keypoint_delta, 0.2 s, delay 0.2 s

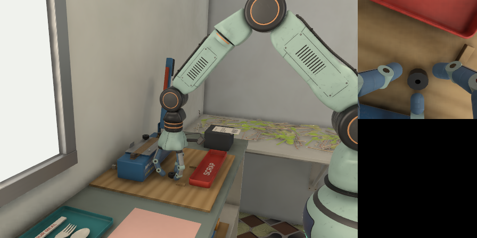R -10 427 883, -1 100 2, -48 1 -87, 41, tips 0 -29 147, 25 15 147, -25 14 147. Base. Camera 456, 1 27 96, 100 -3 0

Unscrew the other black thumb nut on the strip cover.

R504451498500500502483499502t500499500i500500500m500500500 B500500500
